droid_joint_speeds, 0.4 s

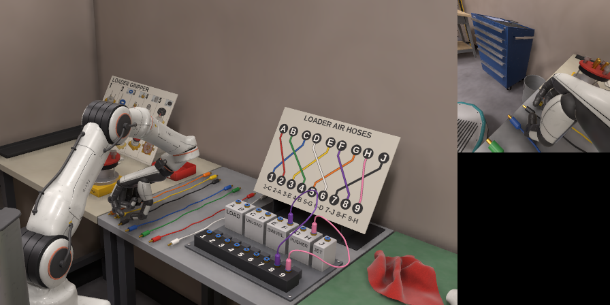R joints 13 42 81 -110 -100 111, 588 19 14, -35 11 -93, 18 98 5, 8, tips 24 46 154, 25 88 157, 9 62 105, -14 57 93, -30 56 85. Torso joints 467. Base. Camera -938 -658 890, 91 21 -36, 23 -97 2

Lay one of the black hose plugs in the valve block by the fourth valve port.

[0.01, -0.02, 0.09, -0.01, 0.11, -0.03, 0.94, 0.000, 0.000, 0.000, 0.000, 0.000, 0.000, 0.000, 0.000, 0.000, 0.000, 0.000, 0.000, 0.000, 0.000, 0.000, 0.000, 0.000, 0.000, 0.000]
